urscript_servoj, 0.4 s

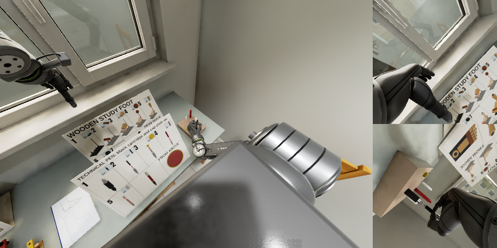R joints -3 46 -51 102 -68 -75 27, 420 -350 111, 46 -89 -3, 89 46 -1, 0, tips 15 30 90, 16 46 91, 5 37 54, -9 35 48, -18 35 44. L joints 123 29 -112 101 81 -67 74, 563 75 442, 0 0 -100, -100 0 0, 81, tips 13 10 103, 18 -89 104, 3 -90 105, -11 -90 102, -24 -88 86. Torso joints 792. Base. Head -36 55. Camera 111 -43 710, 46 -34 -82, -59 -81 0
servoj([-0.0547, 0.8071, -0.8833, 1.7803, -1.1828, -1.3094, 0.4694]) # right
rq_move(255) # right
set_thumb([0.015, 0.030, 0.090]) # right
set_index([0.016, 0.046, 0.091]) # right
set_middle([0.005, 0.037, 0.054]) # right
set_ring([-0.009, 0.035, 0.048]) # right
set_little([-0.018, 0.035, 0.044]) # right
servoj([2.1387, 0.5101, -1.9568, 1.7582, 1.4143, -1.1699, 1.2934]) # left
rq_move(0) # left
set_thumb([0.013, 0.010, 0.103]) # left
set_index([0.018, -0.089, 0.104]) # left
set_middle([0.003, -0.090, 0.105]) # left
set_ring([-0.011, -0.090, 0.102]) # left
set_little([-0.024, -0.088, 0.086]) # left
set_torso([0.792])
set_base([0.000, 0.000, 0.0000])
set_head([-0.6304, 0.9646])

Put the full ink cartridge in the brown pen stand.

servoj([-0.0969, 0.7783, -0.8240, 1.7721, -1.2149, -1.2725, 0.4611]) # right
set_thumb([0.015, 0.034, 0.088]) # right
set_index([0.017, 0.041, 0.088]) # right
set_ring([-0.009, 0.036, 0.048]) # right
set_base([0.000, 0.000, 0.0001])
